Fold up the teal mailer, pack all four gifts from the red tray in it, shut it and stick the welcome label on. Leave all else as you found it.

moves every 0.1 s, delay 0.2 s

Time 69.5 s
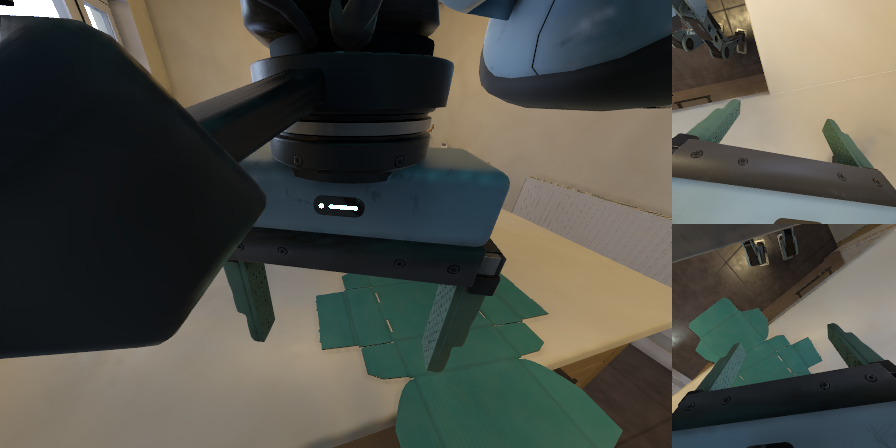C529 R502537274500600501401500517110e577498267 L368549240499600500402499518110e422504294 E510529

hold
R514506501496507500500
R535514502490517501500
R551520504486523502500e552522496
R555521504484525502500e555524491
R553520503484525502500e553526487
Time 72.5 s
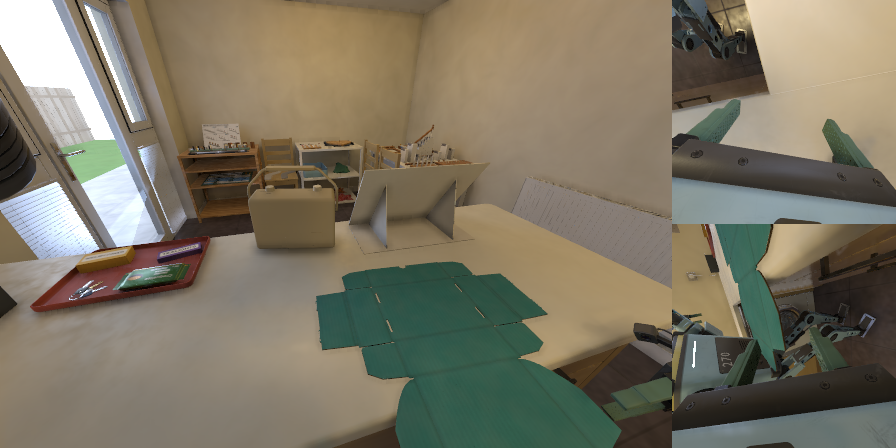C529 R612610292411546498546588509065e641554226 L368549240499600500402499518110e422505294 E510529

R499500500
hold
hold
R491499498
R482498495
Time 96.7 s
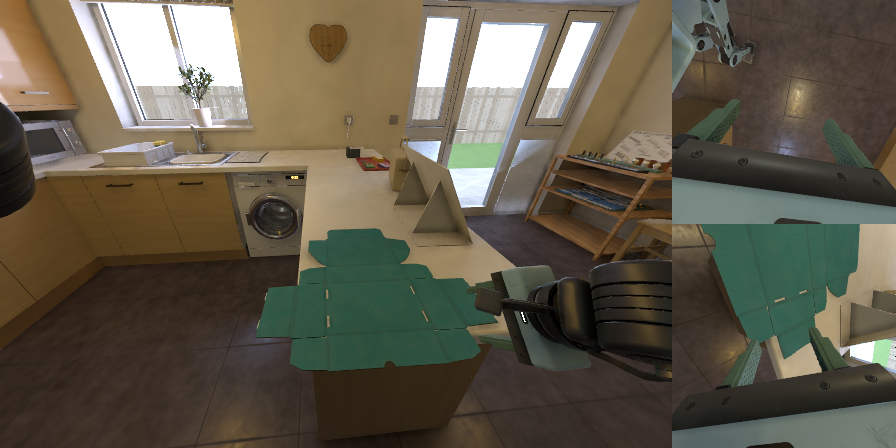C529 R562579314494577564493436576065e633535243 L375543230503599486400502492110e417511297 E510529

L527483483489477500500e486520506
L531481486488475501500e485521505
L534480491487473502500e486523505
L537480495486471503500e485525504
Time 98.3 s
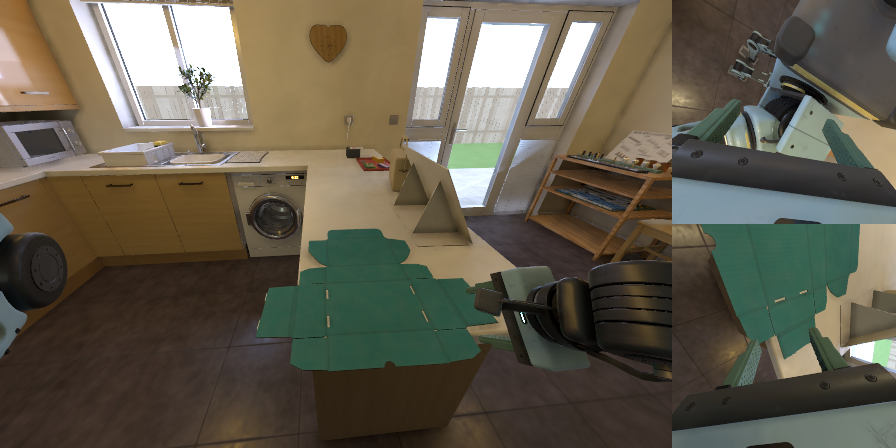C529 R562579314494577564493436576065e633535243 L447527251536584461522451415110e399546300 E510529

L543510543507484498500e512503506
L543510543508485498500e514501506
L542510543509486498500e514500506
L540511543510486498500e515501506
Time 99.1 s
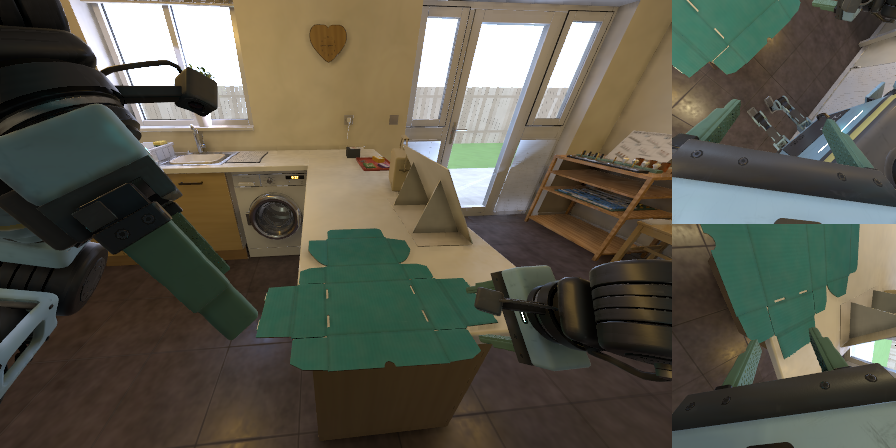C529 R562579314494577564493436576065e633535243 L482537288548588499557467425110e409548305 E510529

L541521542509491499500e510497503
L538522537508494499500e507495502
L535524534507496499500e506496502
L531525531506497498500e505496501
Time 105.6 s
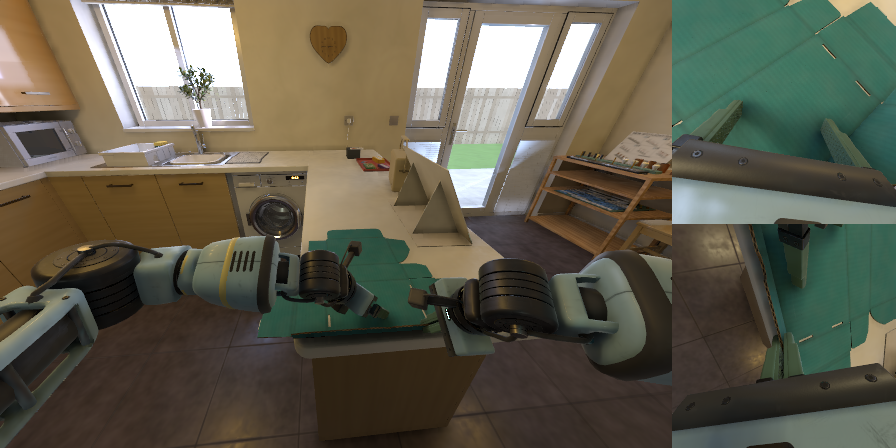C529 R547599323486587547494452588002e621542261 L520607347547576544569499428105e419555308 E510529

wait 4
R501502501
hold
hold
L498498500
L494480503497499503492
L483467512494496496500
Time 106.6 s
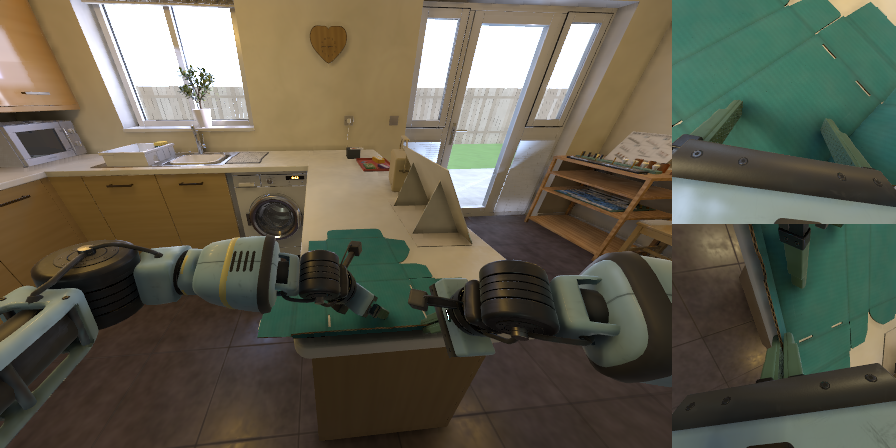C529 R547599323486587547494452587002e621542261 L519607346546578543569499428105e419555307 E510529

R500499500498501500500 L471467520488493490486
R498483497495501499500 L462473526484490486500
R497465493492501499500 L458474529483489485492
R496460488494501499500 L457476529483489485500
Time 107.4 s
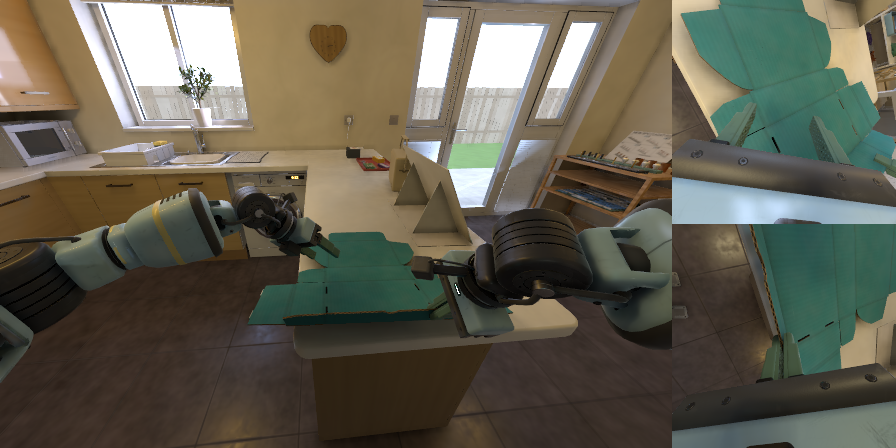C529 R545581317488591540496459591002e620531259 L490582366565572525574448459071e398552300 E510529

R494474481 L465486522483489484496
R494470481500501500500 L473499514481488483500
R494467481500501500500 L483512505480487482497
R494462481499501500500 L491526496479486481500
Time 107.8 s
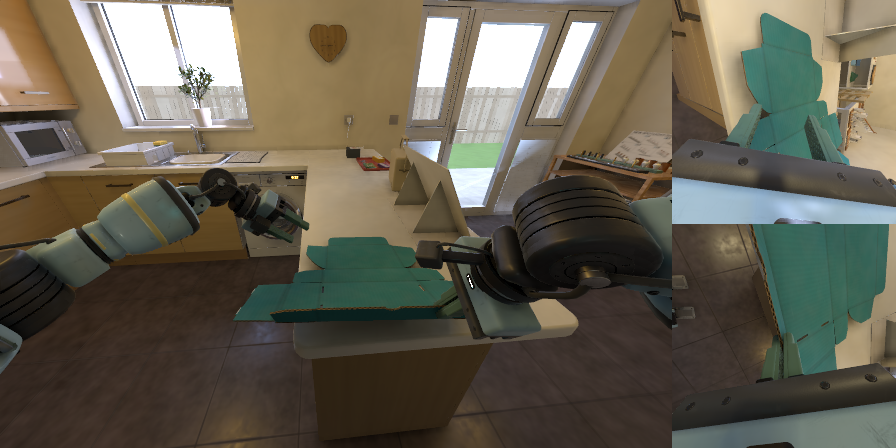C529 R542569308489591541498459591002e619524257 L475576376577561519563423488058e396555298 E510529

R493462481499501500500e494477493 L497536489479486480497e483527485
R495475488 L501542484478486480500e483530482
L501541484479487481500
L501527490487492488500
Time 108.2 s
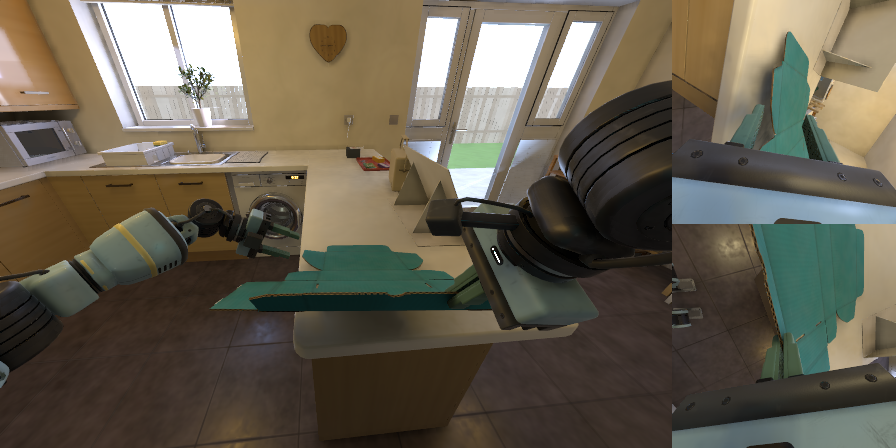C529 R540555301489591541500459591002e618516255 L473590372588543520537411525052e389567293 E510529

R501501501 L501509497
hold
L500501499500500500500
L500501500
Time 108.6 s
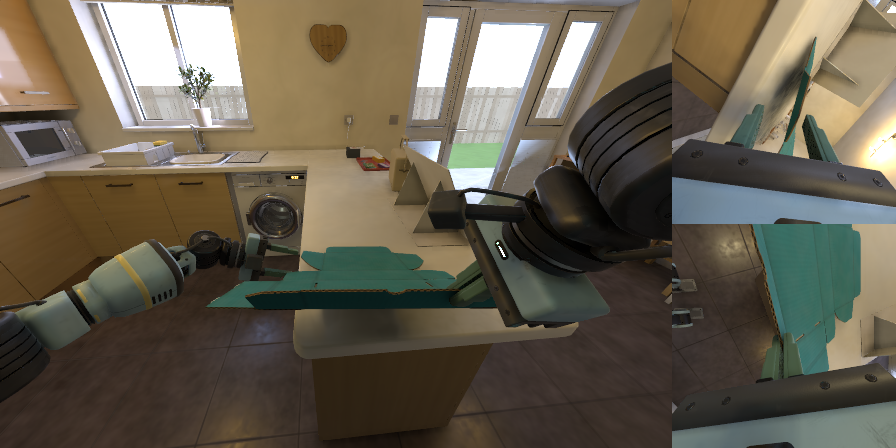C529 R540555301489591540499459591002e618516254 L473597370591535522525411538052e387572289 E510529

hold
hold
R500500500 L501500500
R499500499
hold
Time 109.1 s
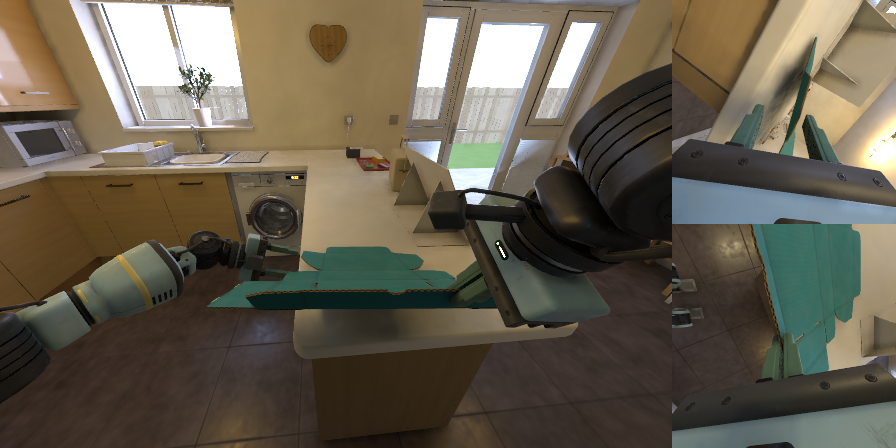C529 R540555301489591541499459591002e618516254 L473597370591535522525411538052e387573289 E510529

hold
hold
L514500500
L527500500
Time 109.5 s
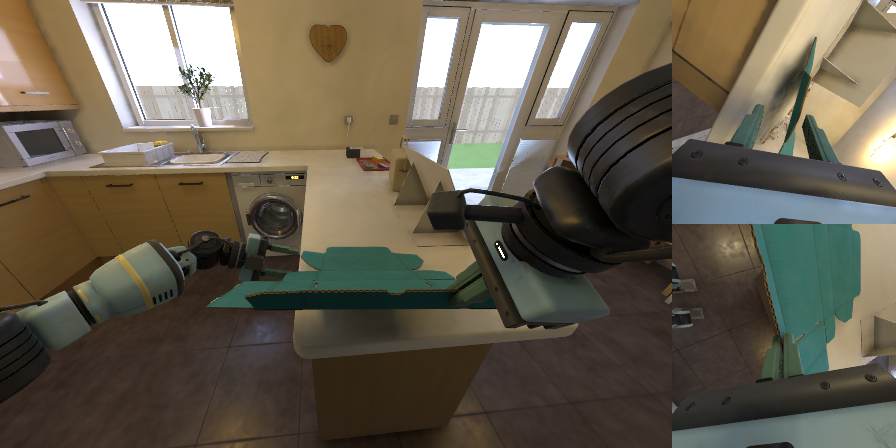C529 R539555301489591541500459591002e617516254 L473597370591535522525411538052e387573289 E510529

L533500500
L530499501500500500480
L518497501
L506496502500500500468
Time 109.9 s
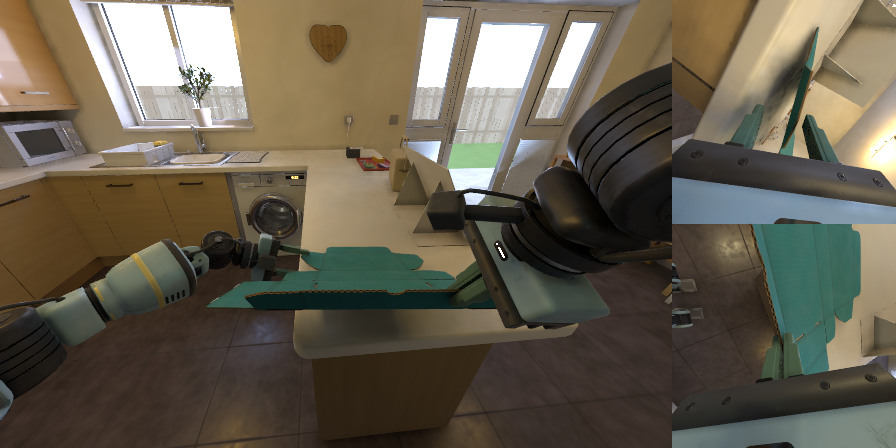C529 R539555301489591541500459591002e617516254 L484597370591535522525411538051e393573293 E510529

L500495502
L500495502
hold
L500499501
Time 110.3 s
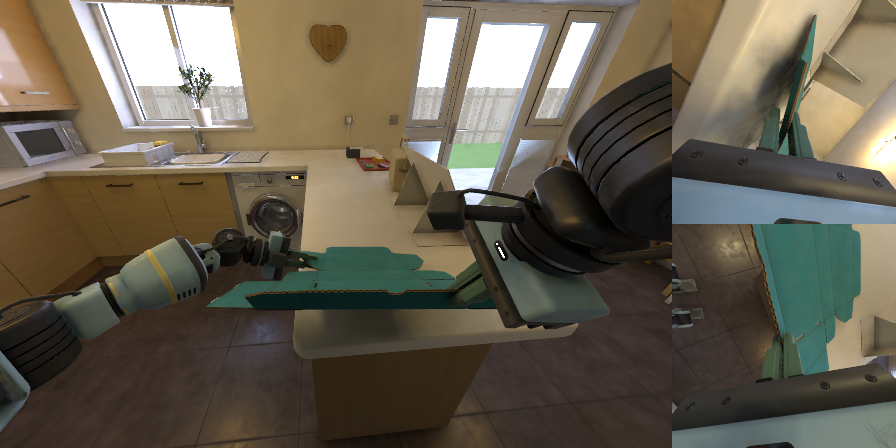C529 R539555301489591541500459591002e617516254 L487595371591535521525411538012e394572294 E510529

L499500500500500500488
hold
hold
hold
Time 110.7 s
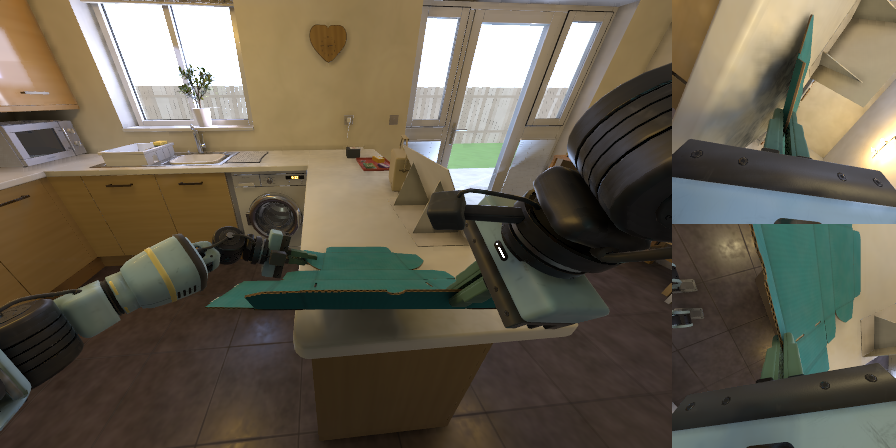C529 R539555301489591541500459591002e617516254 L487594371591535522525411538002e394572294 E510529

hold
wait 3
R500501501498501500500 L500482506509500502500
R500503501496501500500 L500465512519501503500
R500504501 L500457512525500499500
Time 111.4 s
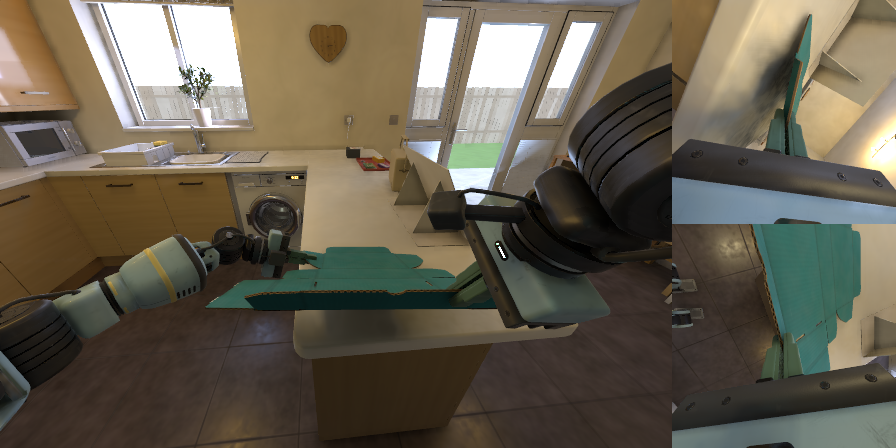C529 R539555301489591539500460592002e617516255 L487592372591535523526409533002e394571294 E510529

R500505501 L501463507525499494500
R500504501 L500464503525500492500
R500504501 L501464500525501491500
R500504501 L501464496526502491500
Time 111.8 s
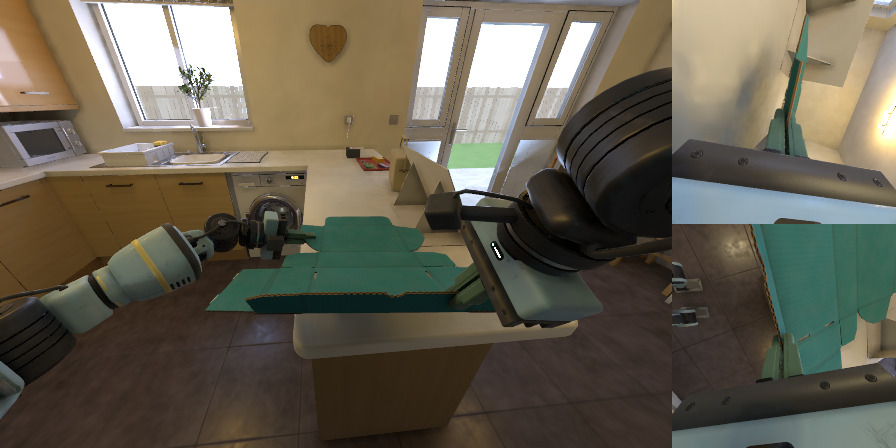C529 R539557301489592537500463593002e617517255 L486576376592520534522402499002e392572293 E510529

R500504501 L502465492528503492500
R499504501 L502465488529504492500
R499504502 L503466485529505492500
R499503503 L503468481528506493500
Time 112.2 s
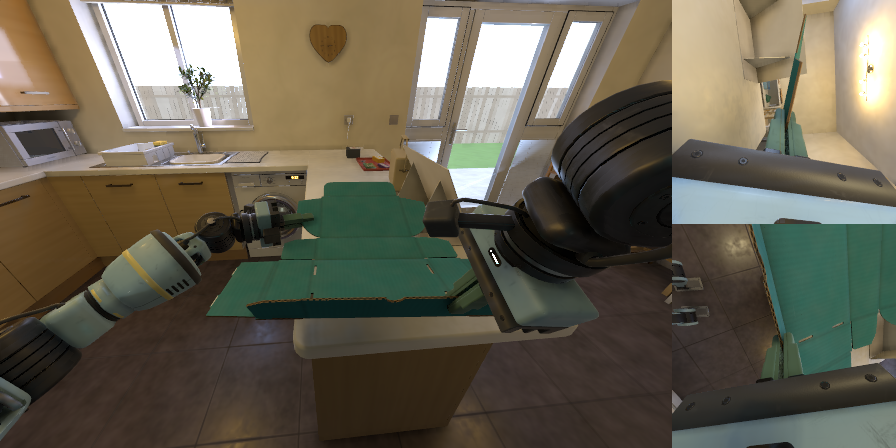C529 R540559301490593536499463593002e617518256 L486561374593495536511409461002e394580291 E510529

R500503503 L504471478528507493500
R500503502 L504474475529508494500
R499503502 L503478473528508495500
R499503502 L503481471528508496500
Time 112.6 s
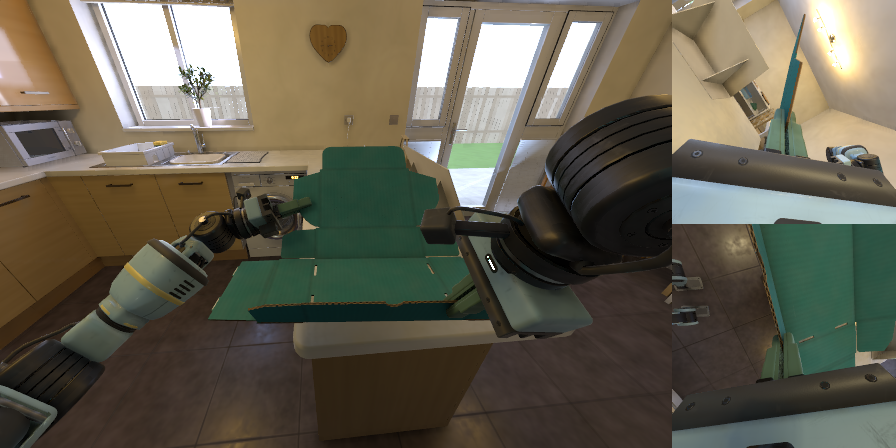C529 R540560301490593537500463593002e618519256 L486548366594474524500432426002e400589290 E510529

R500504502 L503484470528508497500
R500504501502500500500 L502487469528508497500
R500504499504500500500 L502490466529508498500
R500505498507500499500 L502495463531507499500
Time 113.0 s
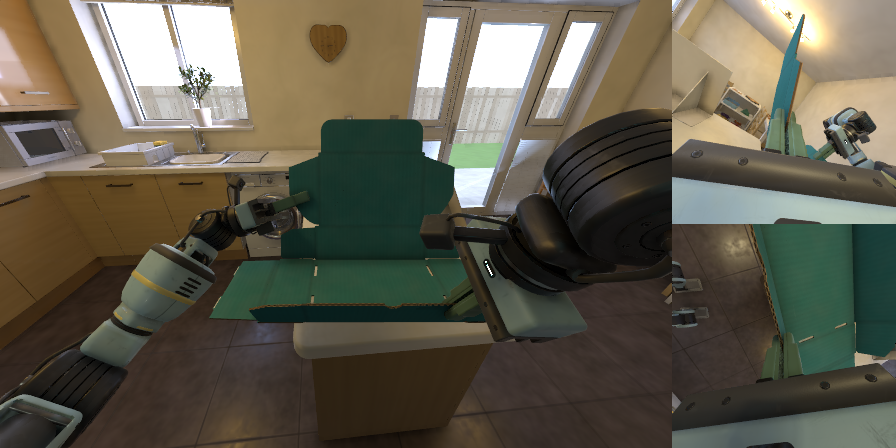C529 R540562301489592538500462593002e618520256 L486541355593464502490469406002e406594290 E510529

R500507498508500499500 L502501459534507500500
R500507499508500500500 L502508458535507501500
R500506499508500500500 L501512459535507501500
R499504498507500499500 L501513464531506502500
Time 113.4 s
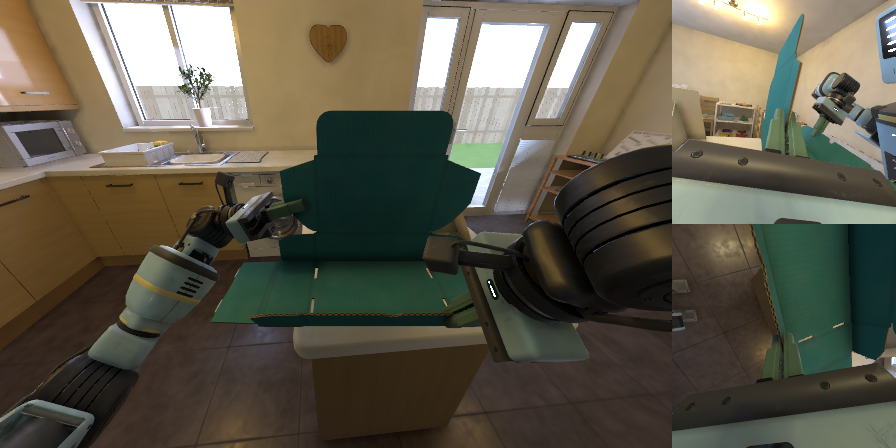C529 R540565300489588547500453588002e620521255 L486541339593469478483517403002e408596289 E510529

R499502498506500499500 L501513468527505502500
R500500499505500500500 L501514471526504502500
R500500500 L502514476522504502500
L501504494505501501500
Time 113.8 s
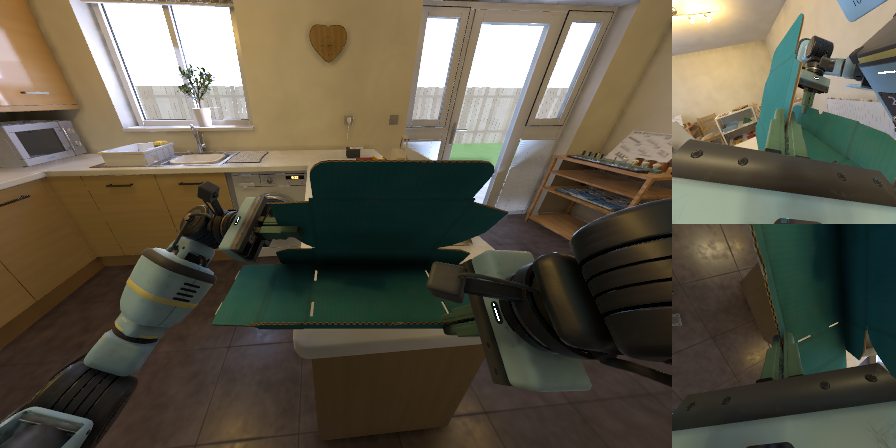C529 R540566299489583554500446584002e621522254 L486547325592484463477555420002e408598288 E510529

R499499502499500499500e497494500 L501492512486498498500
R499499502497500499500 L501487522476497497500
R499499502496500499500 L501487525474496497500
R500498502495500499500 L501489526474495498500
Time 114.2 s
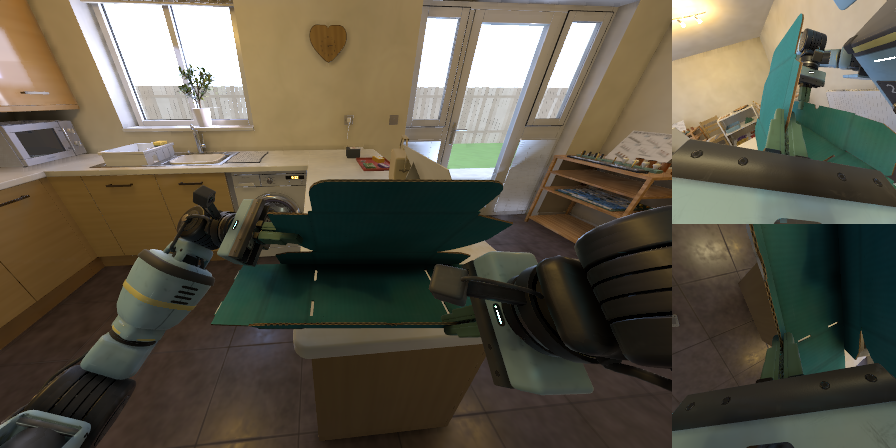C529 R539566299489584553500447585002e621520253 L486545328592479467480547414002e408598288 E510529

R500499502494500499500 L501492527474494498500
R500499503493500499500 L501495531471493498500
R499499503493500499500 L501498535467491499500
R499499503493500499500 L500502536466490500500e486494497
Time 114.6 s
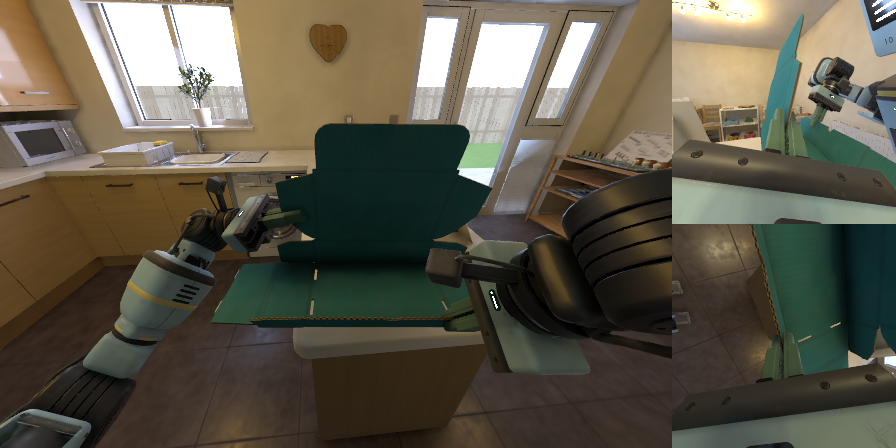C529 R539565300489588546500454589002e620520254 L486542340593467485488511401002e407598287 E510529

R500499502493500499500 L500505533469491500500e484491498
R500500501495500499500 L500503522480494500500e490493500
hold
L500499502498499499500
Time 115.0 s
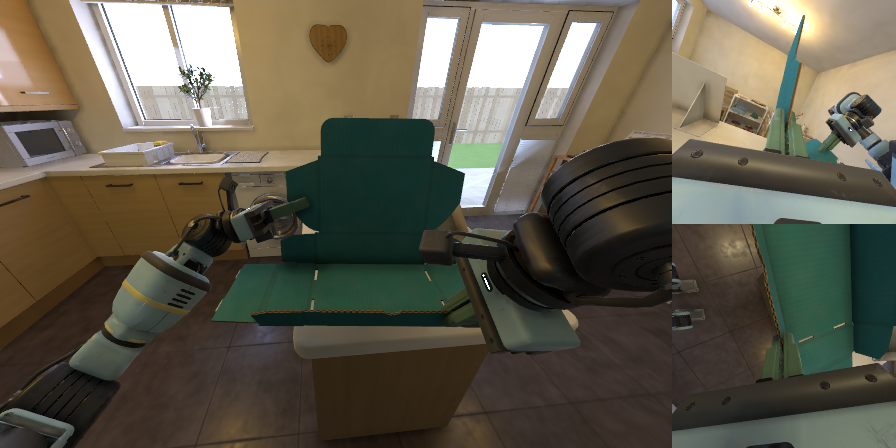C529 R539565301489592538500461592002e618520256 L486543353594467509499471404002e402595287 E510529

L500499500499500499500
R500500500
R500499500
R500494500500500499500e499504505 L501493499e502496500
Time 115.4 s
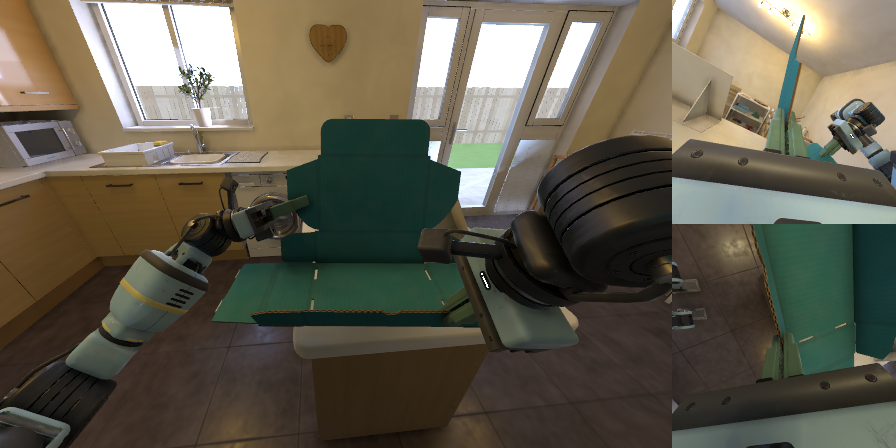C529 R539565301489592538500462592002e618520256 L486543353594467510500470405002e402595287 E510529

R500486499e498506507 L501483498500500499500e503487499
R500477499501500499500e497502506 L501474498501500499500e504478498
R499472500e496496504 L500470498e505473498
R499472500e495491502 L500470499500500499500e505472497
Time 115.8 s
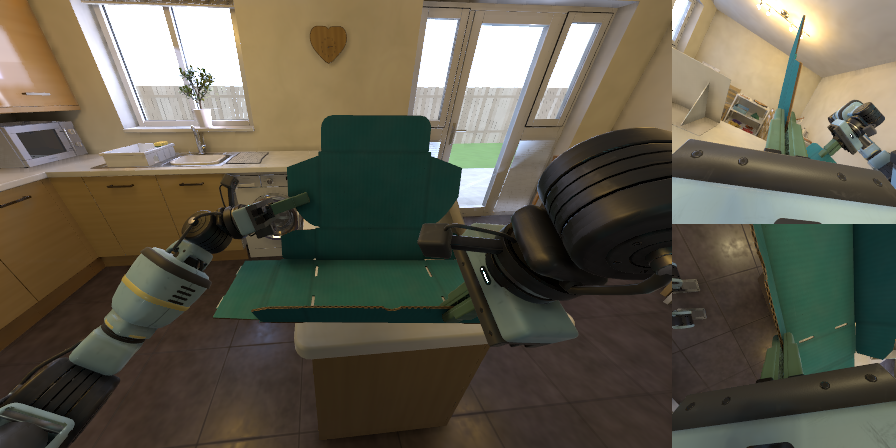C529 R540563303489591539500460592002e618526260 L487541355594467510500471404002e403595289 E510529

R499474500500499499500e495489498 L500472499500500499500e506473496
R500478499e496488496 L500477499e506475495
R500480500e496488494 L501479499e507475494
R500482500e495488493 L501481500e508474493
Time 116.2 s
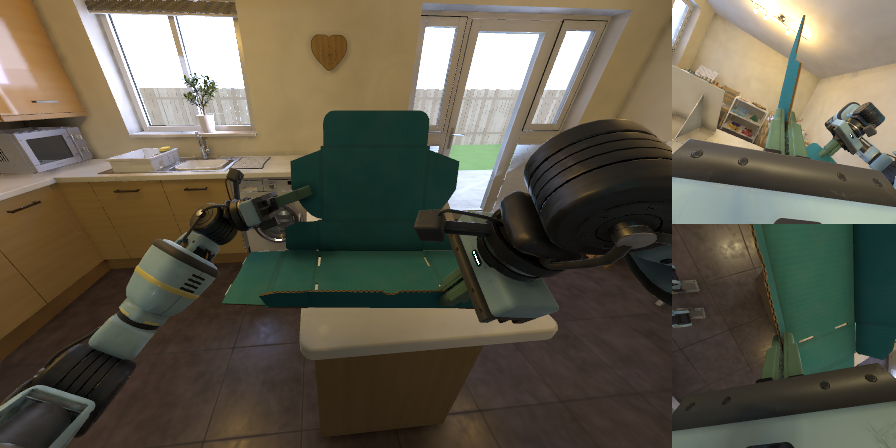C529 R541563310490591540500460591002e618533266 L487540361594466510500472404002e406594294 E510529

R499484500e494490492 L501484501e509474492
R499492501498500500500e494494491 L501494503498500500500e511478490
R500502503497500500500e495503495 L501505504497500500500e509488492
R500505503e497507499 L501508503e505497496
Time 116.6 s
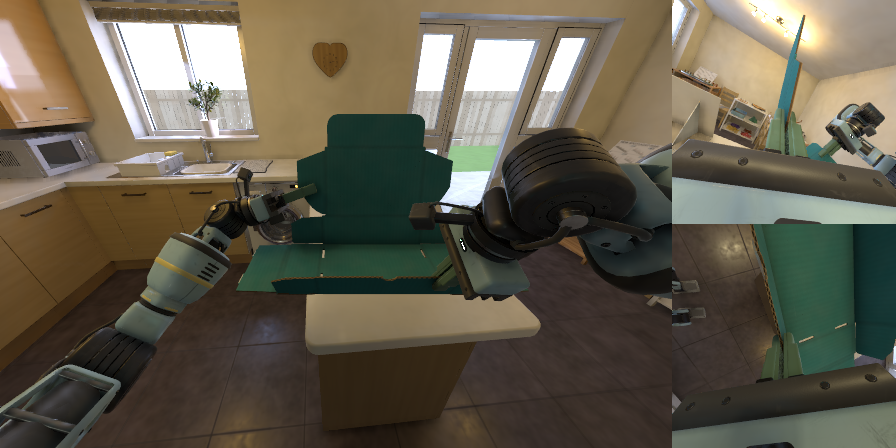C529 R543567320490591540500460592002e617539273 L489544372594467510500471404002e411594301 E510529

L502507502e501504500
R499498500 Le500501502
hold
hold
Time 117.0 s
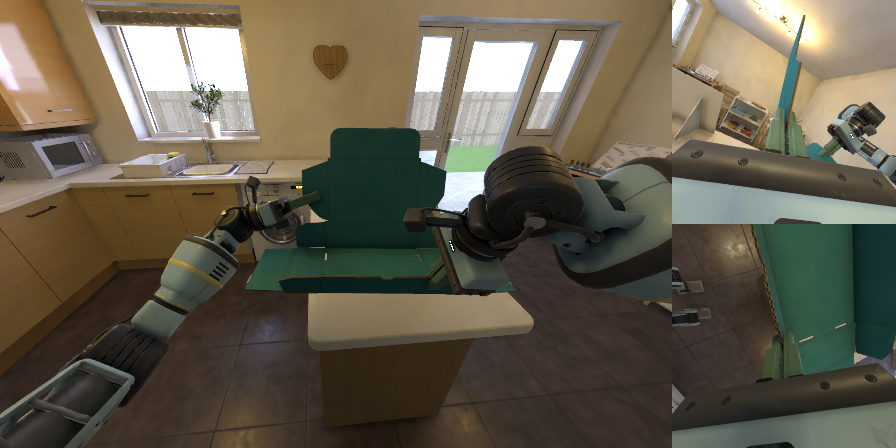C529 R543570323489592537501463593002e617543275 L490549375594467511500469405002e413594302 E510529

L500496499 B503497503
R500498500 B509492509
B517485517
B524479524
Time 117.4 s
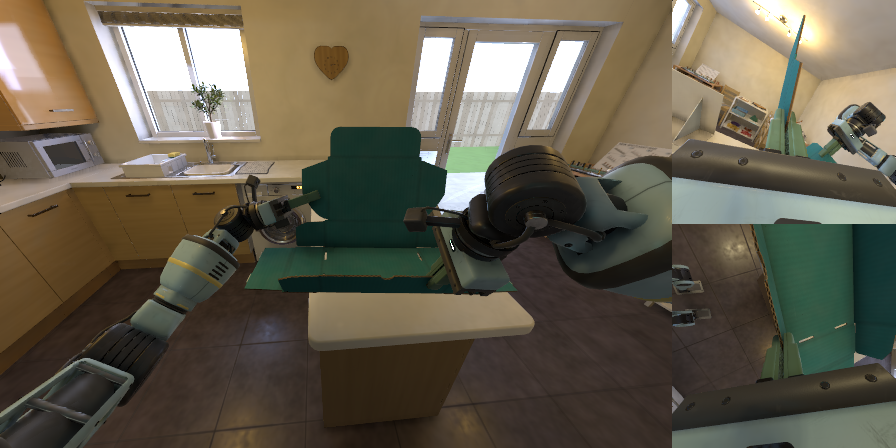C529 R543570323490592538501462592002e618543276 L490548375594467510500470405002e413594303 E510529

B530473530
B534470534
B537467537
B538467537
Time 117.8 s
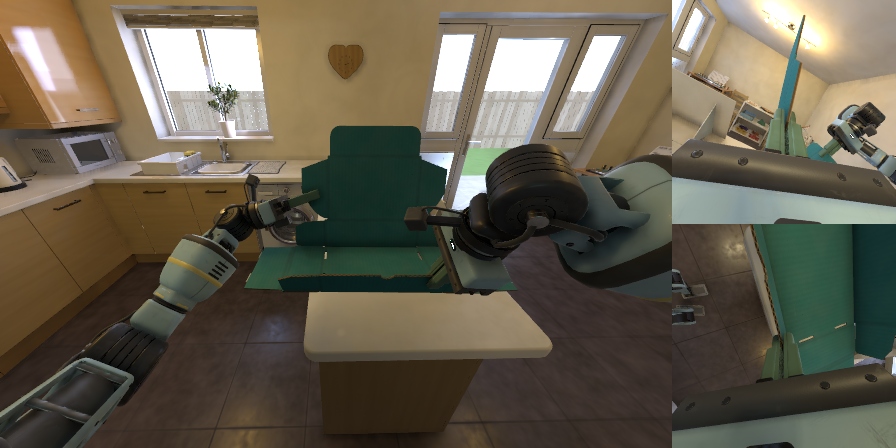C529 R543569323489592538501462592002e617543275 L490548375594467510500470405002e412594302 E510529

B536469536
B533471533
B529475529
B523480523
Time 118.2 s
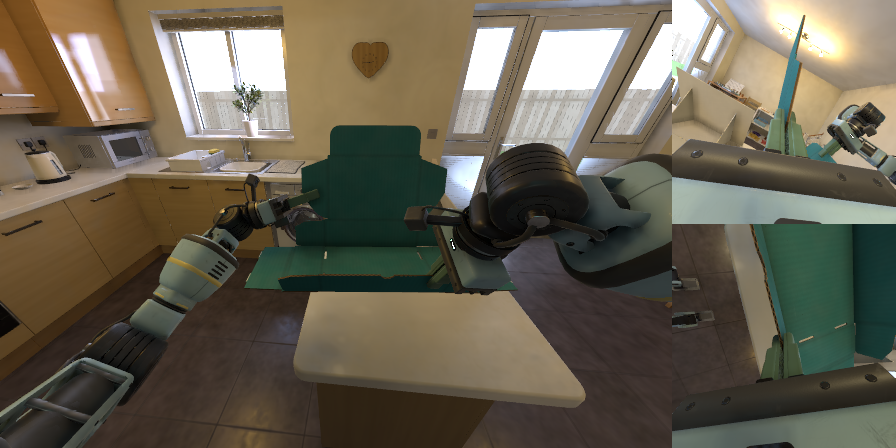C529 R543570323489592538501462592002e617543275 L490548375594467510500469405002e412594302 E510529

B515486516
B508493508
hold
hold
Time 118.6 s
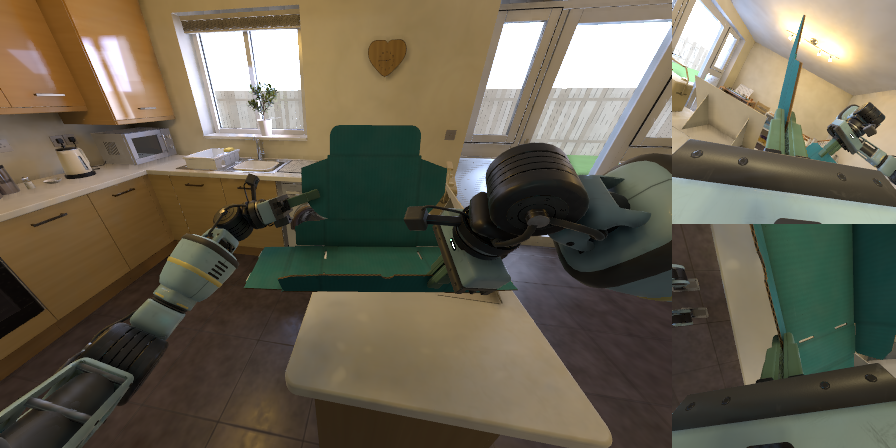C529 R543570323489592538501462592002e616543274 L490548375594467510500469405002e412594302 E510529

hold
hold
hold
hold
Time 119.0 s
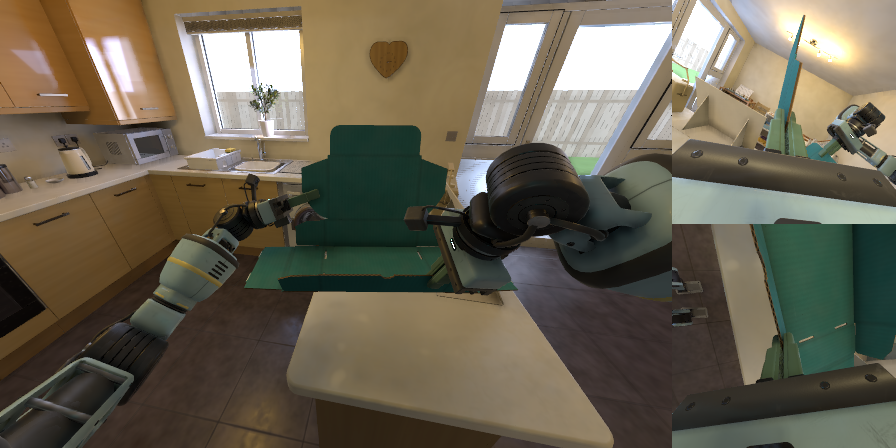C529 R543569323489592538501462592002e617543275 L490548375594467510500470405002e413594302 E510529

hold
R499503499500500500500 L500503500
R498518494499502500500 L502518501497499501500
R497535488498503500500 L505535502495498502500
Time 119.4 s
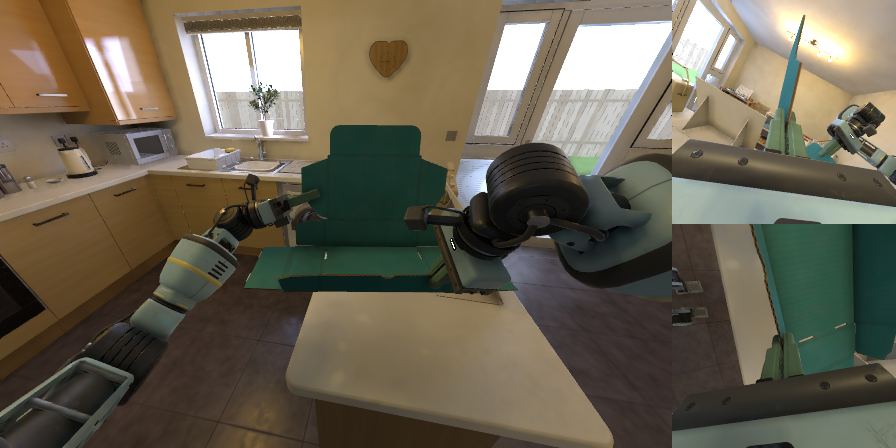C529 R543570323489592539501461592002e617543275 L490548375594467510500470405002e413594302 E510529

R496543485498504499500 L505544500494498502500
R495543484499504499500 L504544498494498502500
R494544484499504499500 L504545497494497503500
R494544484498503499500 L505545497495497503500
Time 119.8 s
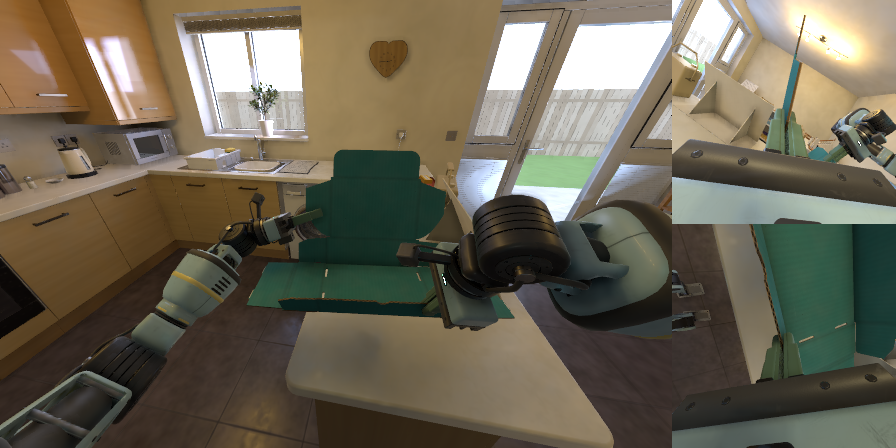C529 R541586317491592538507462592002e618551274 L492565375595472515504462408002e412601297 E510529

R495545484498503498500 L505546497495498504500
R495545484499503498500 L505545498495498504500
R495544484498503498500 L506546498495497504500
R495543485498503499500e494522500 L506545498495497505500
